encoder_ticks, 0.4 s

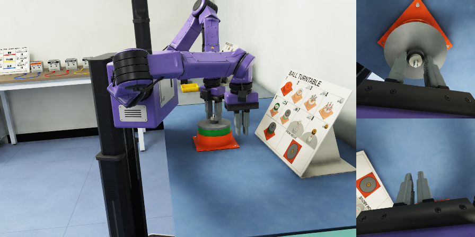R joints 137 60 50 117 -39 -100 -30, 443 -261 1012, 0 -1 -100, -95 -31 0, 12. L joints 146 12 56 127 -30 -60 -27, 310 14 972, 0 0 -100, 83 -56 0, 37. Torso joints 730. Base. Camera 533 -1302 1385, -26 92 -30, 97 25 -7
3606,2733,2616,3377,1601,911,1709,12,3711,2179,2679,3490,1711,1370,1737,37,730,0,0,2048

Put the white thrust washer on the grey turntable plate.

3606,2733,2616,3377,1601,911,1709,12,3712,2175,2680,3488,1711,1369,1739,34,730,0,0,2048
